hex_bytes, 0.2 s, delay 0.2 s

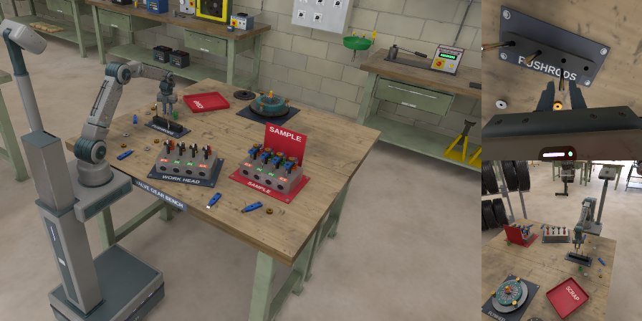R -372 958 1927, 0 100 -1, 99 0 -16, 24. Base. Camera 2050, 3 55 83, 100 -6 0

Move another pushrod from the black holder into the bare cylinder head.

8027FB7F5800800800FF1800800800
